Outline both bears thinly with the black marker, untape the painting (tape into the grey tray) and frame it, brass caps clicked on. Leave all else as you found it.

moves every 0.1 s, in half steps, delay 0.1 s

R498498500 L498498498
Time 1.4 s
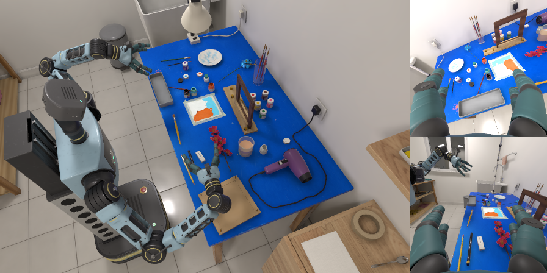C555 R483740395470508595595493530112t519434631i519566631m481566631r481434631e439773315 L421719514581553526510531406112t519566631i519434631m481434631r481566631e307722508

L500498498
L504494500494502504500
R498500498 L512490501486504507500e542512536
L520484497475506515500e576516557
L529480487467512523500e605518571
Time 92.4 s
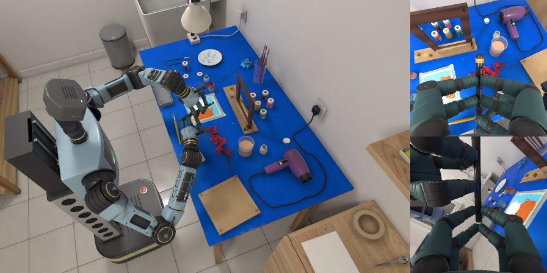C555 R471745448496500600557582502004t518490630i519510631m481505630r481495630e441780332 L488737450557582502504500400001t519509607i519492607m481492608r481509607e410730496

Rt499500500i500499500m500499500r500499500
Rt500498500i500502500m500502500r500498500
R496500500t500496500i500504500m500504500r500496500
Rt501491500i500509499m500511500r500490500
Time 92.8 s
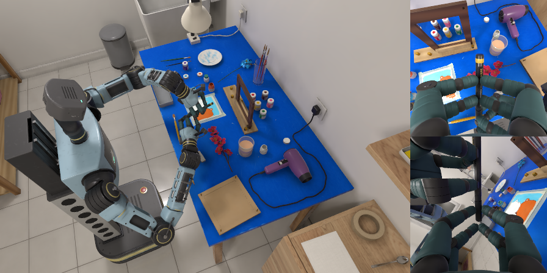C555 R470746448497499600557582502009t518488631i519512631m481507630r481492630e440780331 L487738450557582502503500400001t519509607i519492607m481492608r481509607e410730496

Rt501491500i500510499m500511500r500489500 Li500514487m500515484
Rt501495500i500506500m500510501r500491501
Rr500495501
R498500492i500499501r500497501
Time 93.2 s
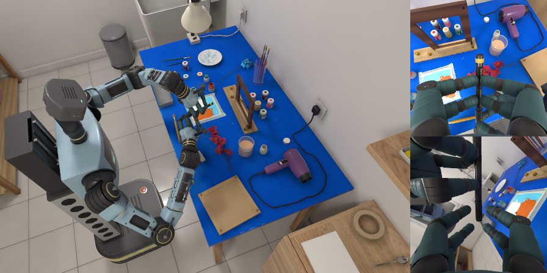C555 R470746448497499600557582502025t519479631i519521631m481518631r481482631e440780331 L487738450557582502504500400001t519509607i519492607m481492608r481509607e410730496

R497500480r500498500
R496500458m500501500
R497500436
R499500434
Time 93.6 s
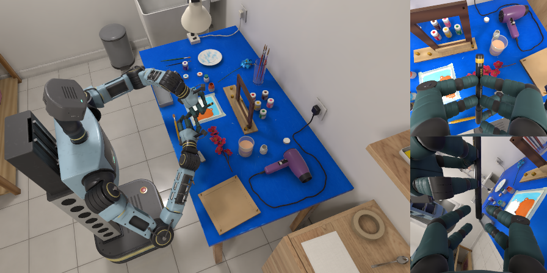C555 R469746444497500600557582502024t519480631i519520631m481519631r481480631e438780326 L487738450557582502504500400001t519509607i519492607m481492607r481509607e410730496

hold
R499498480
hold
hold
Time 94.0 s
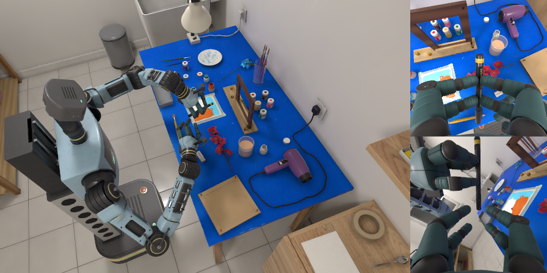C555 R470746436497499600557582502024t519480631i519520631m481520631r481480631e436779322 L487738450557582502504500400001t519509607i519492607m481492607r481509607e410730496

hold
R511498474486506493500
R526494449474510489500
R539492430463514484500
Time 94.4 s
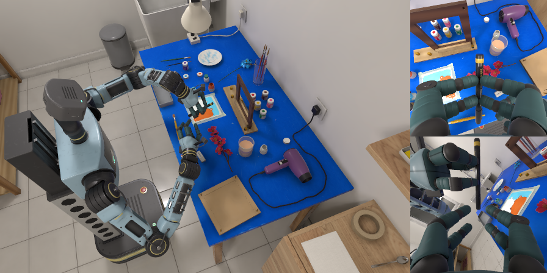C555 R471747433499505600559580496024t519480631i519520631m481520631r481480631e437777318 L487738450557582502504500400001t519509607i519492607m481492608r481509607e410730496

R543488424461514484500 L496500498502502500500
R543490424459516484500 L493514488504512504500
R543490424461516482500 L487528475508526510500
R543490424459516482500 L484540465511536515500
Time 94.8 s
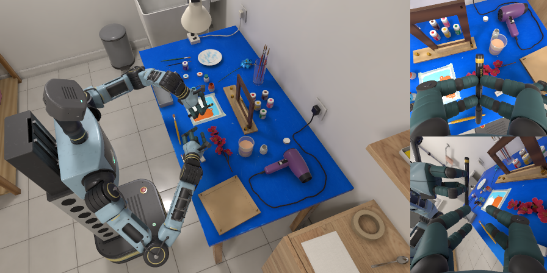C555 R479746421509527596565571473024t519480631i519520631m481520631r481480631e440765308 L487739449555583500498502400001t519509607i519492607m481492607r481509607e410731496

R544490422459514484500 L482544461511540517500
R543490424459514484500 L482546459511540517500
R543492424459514484500 L482546459511540519500
R541492426459516482500 L480546459511540517500
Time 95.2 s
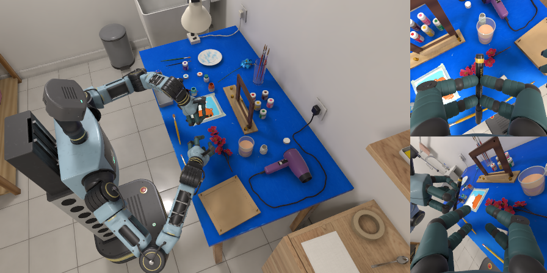C555 R487745408520547586568557453024t519480631i519520631m481520631r481480631e442755302 L484747442546588495475507403001t519509607i519492607m481492607r481509607e411733494

R543492424459516482500 L480546461511540517500
R541492426459516482500 L480546461511540517500
R543492426459516484500 L480546459511540519500
R543492426459516484500 L482544459511540519500
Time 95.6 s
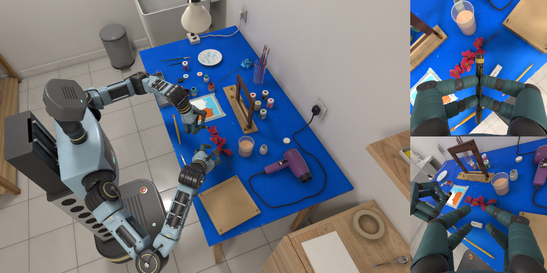C555 R495744395533563571567537436024t519480631i519520631m481520631r481480631e442747299 L481755435536593491453510412001t519509607i519492607m481492607r481509607e413735490

R543492426461516484500 L482546459511540517500
R541492426461514484500 L482546461511540517500
R539492430461514482500 L480546459511540517500
R535494435463514484500 L480546459511540517500
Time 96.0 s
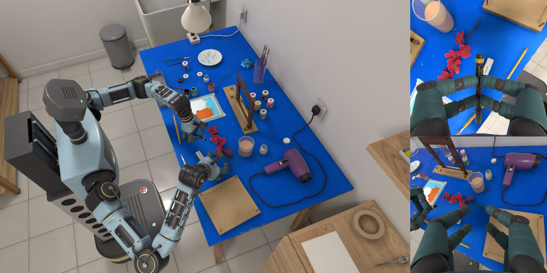C555 R502743382544573552564515425024t519480631i519520631m481520631r481480631e443743298 L478763428524597491433510426001t519509607i519492607m481492607r481509607e415736485

R530496445469512487500 L482544459511540517500
R520496463478508491500 L482546459511540517500
L482546459511540517500
L482546459511538517500e514500455
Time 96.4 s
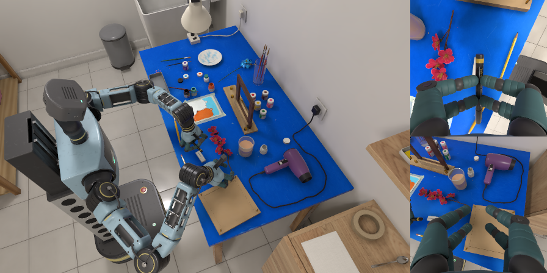C555 R507743374551577539560501420024t519480631i519520631m481520631r481480631e443741298 L475771421513599493417507444001t519509607i519492607m481492607r481509607e418738479

L482544461511538517500
L482544463511536515500
L483546467509532512500
L487550475506524508500
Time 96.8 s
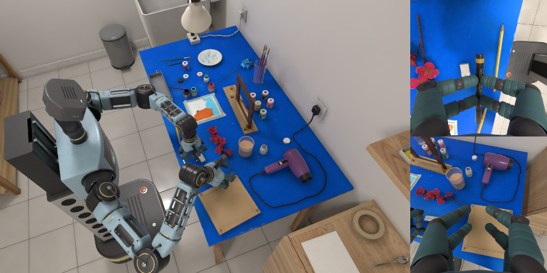C555 R507743374551577539560500420024t519480631i519520631m481520631r481480631e443740298 L472779415503600498407502463001t519509607i519492607m481492607r481509607e420738471

L491548484504516506500
L494536494
hold
hold
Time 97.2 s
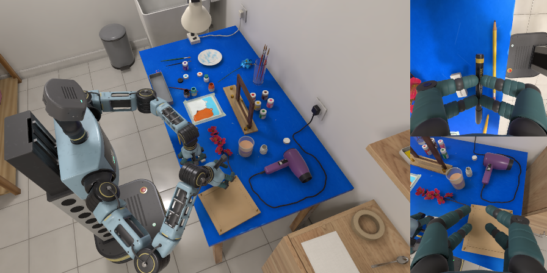C555 R507743374551577539560500420024t519480631i519520631m481520631r481480631e443740298 L471785413500600500405500470001t519509607i519492607m481492607r481509607e420741469

hold
hold
L498498500
hold
R498498502
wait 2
L498516502
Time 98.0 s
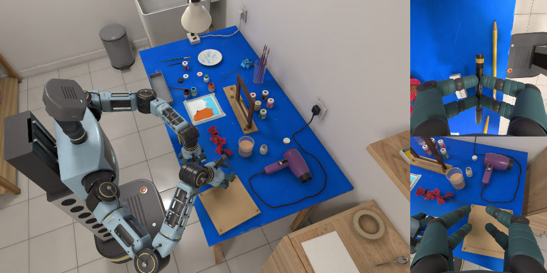C555 R507743374551577539560500420024t519480631i519520631m481520631r481480631e443741298 L471785412500600500405500469001t519509607i519492607m481492607r481509607e420741469

R496498502 L498536502t500491494i500514488m500515483r500485487
L498550502
L496552502
L496546502
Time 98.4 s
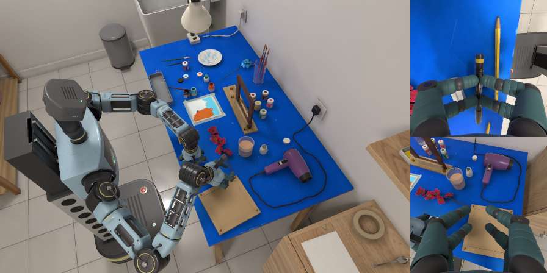C555 R507743374551577539560500420024t519480631i519520631m481520631r481480631e443741298 L471792413500600500405500469001t519509608i519492607m481492607r481509607e419744468

L496536500t500493495i500511491m500512488r500488490
L498522500t500498498i500504497m500505496r500496497
Lt500501500i500499500m500499500r500501500
Lt500503500i500497500m500497500r500503500
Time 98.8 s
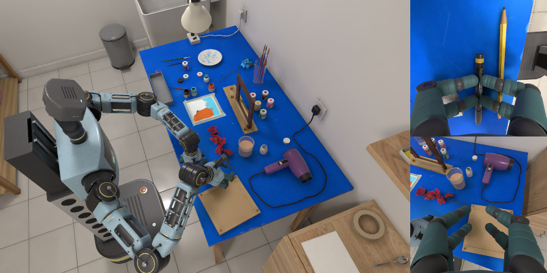C555 R507743374551577539560500420024t519480631i519520631m481520631r481480631e443740298 L471796413500600500405500469002t519510607i519492607m481491607r481509607e419746468

Lt500505500i500494500m500494500r500506500
Lt500507501i500492501m500492501r500507501
Li500492502m500492502r500506502
Lt500502502i500496502m500496502r500503502
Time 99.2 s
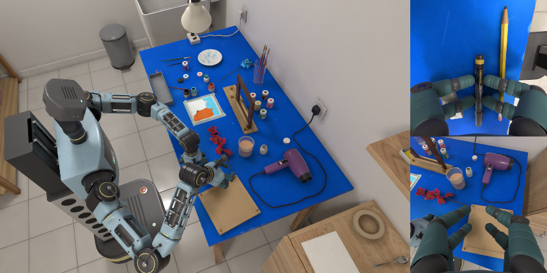C555 R507743374551577539560500420024t519480631i519520631m481520631r481480631e443741298 L471797412500600500405500469016t519516608i519484608m481484608r481516608e419746468

Lt500500501i500499501m500499501
hold
L498500502
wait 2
R498496502 L498498502t500501500
R498490502e502492500 L498490502e502486500
R498480502e500480500 L498480502e502474498
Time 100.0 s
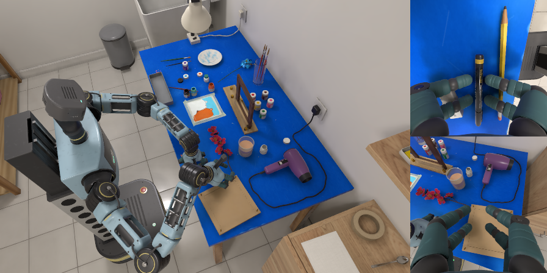C555 R507743374551577539560500420024t519480631i519520631m481520631r481480631e444740298 L471797413500600500405500469017t519517609i519483609m481483609r481517609e419746468

R498466500e500466500 L498466500e502462498
R496452500e500456500 L496454500e500454498
R496442500e502448502 L496444500t500499500e502446498
R498432502e508446506 L498432502e502440498
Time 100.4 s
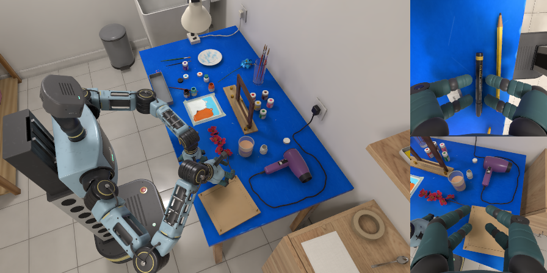C555 R507736374551577539560500420024t519480631i519520631m481520631r481480631e444734298 L471790413500600500405500469018t519517609i519483609m481483609r481517609e419739469

R498436502e506446506 L498434502e502442496
R498436502e504446504 L498436502e500442496
R498440500e500444502 L498442500e500444496
R496438500e502442502 L498440500e500440496
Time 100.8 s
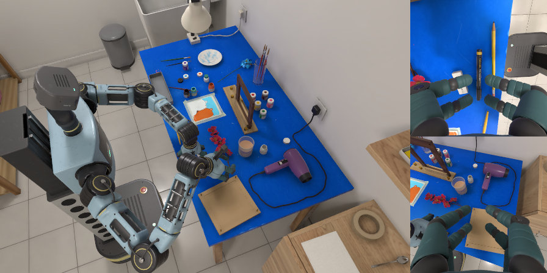C555 R507725374551577539560500420024t519480631i519520631m481520631r481480631e444725299 L471780413500600500405500469017t519516609i519483609m481483609r481517609e419729469

R496440502e500440500 L496440500e500440496
R496440502e502440500 L496438502e500440498
R498440502e502442502 L496440502e500440498
R498438502e502442502 L498440502e500440496
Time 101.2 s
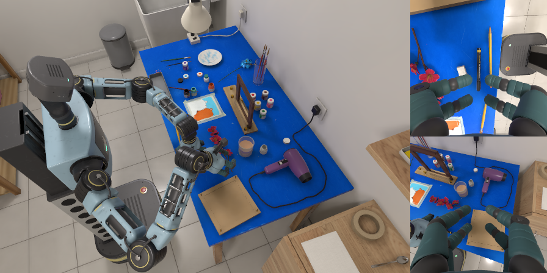C555 R507716374551577539560500420024t519480631i519520631m481520631r481480631e444715299 L471770413500600500405500469017t519516609i519483609m481483609r481517609e419719469

R498438502e502442502 L498440500e500440496
R496440502e500440500 L498440500e500440496
R496438500e500440500 L498438500e500440496
R496440500e500440500 L498440502e500440498
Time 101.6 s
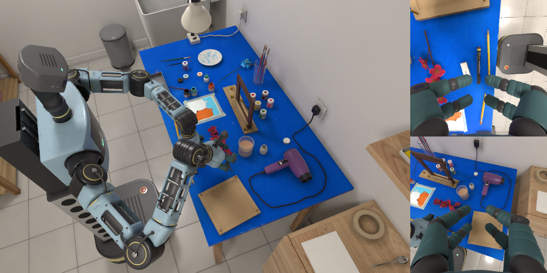C555 R507706374551577539560500420024t519480631i519520631m481520631r481480631e444705299 L471760412500600500405500469017t519516609i519483609m481483609r481517609e419709469

R498440500e502442502 L498440502e500440498
R498442502e502442502 L496442502e500440498
R498440502e502442502 L496440502e500440496
R496438502e502440500 L496440502e500440496
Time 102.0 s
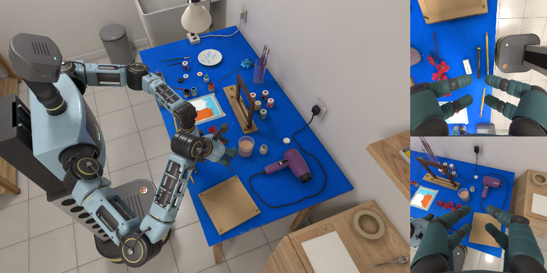C555 R507696374551577539560500420024t519480631i519520631m481520631r481480631e444695299 L471750413500600500405500469017t519516609i519483609m481483609r481517609e419700469

R496438502e500440500 L498440502e500440496
R496444502e498440498 L498444500e500442496
R498454500e496444496 L498454500e500446496
R498466500e496458498 L496466500e500460496
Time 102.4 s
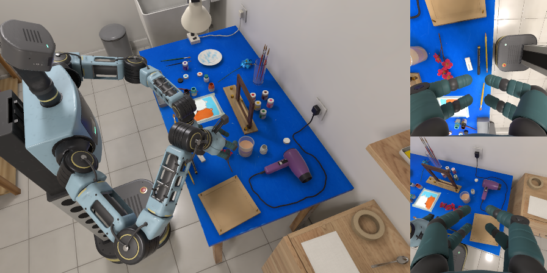C555 R507687374551577539560500420024t519480631i519520631m481520631r481480631e444685299 L471741412500600500405500469017t519516609i519483609m481483609r481517609e419690469

R496478500e498476498 L496478502
hold
hold
R498496502
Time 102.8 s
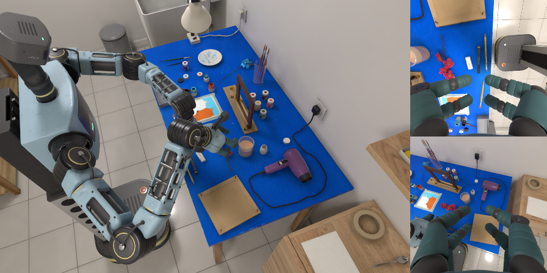C555 R507685374551577539560500420024t519480631i519520631m481520631r481480631e443682298 L471739413500600500405500469017t519516609i519483609m481483609r481517609e419687469

hold
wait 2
B501500500
B507500499
B517500498
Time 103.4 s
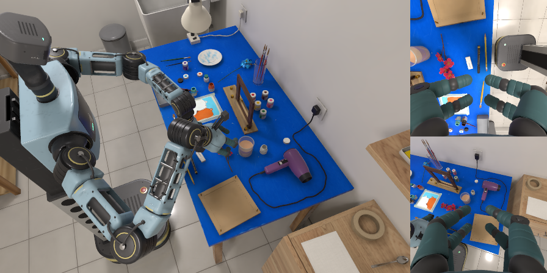C555 R507684374551577539560500420024t519480631i519520631m481520631r481480631e444682298 L471739413500600500405500469017t519516609i519483609m481483609r481517609e420687469

B529500496
B539500495
B546501494
B550501493
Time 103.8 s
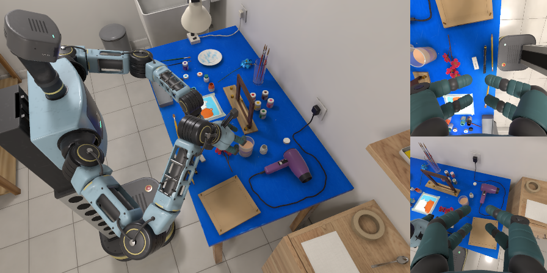C555 R519684377552576538559500419024t519480631i519520631m481520631r481480631e457682303 L483739416500600500404500471017t519516609i519483609m481483609r481517609e434687474

B551500493
B549500493
B544500494
B536500495
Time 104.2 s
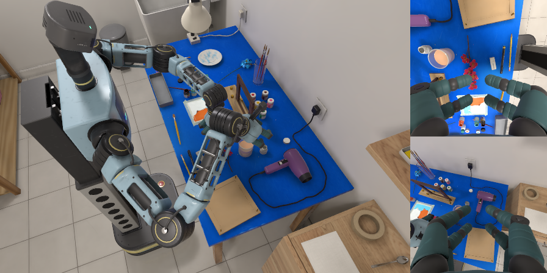C555 R538685382552577537558500418024t519480631i519520631m481520631r481480631e473682308 L503739421500600500404500472017t519516609i519483609m481483609r481517609e455687480

B526500497
B515500498
hold
hold
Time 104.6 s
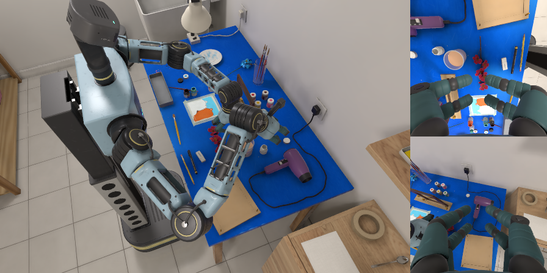C555 R547685384553577536557500418024t519480631i519520631m481520631r481480631e479682310 L513739424500600500404500473017t519516609i519483609m481483609r481517609e462687482

hold
hold
hold
L481522533t500501500i500499500m500499500r500501500
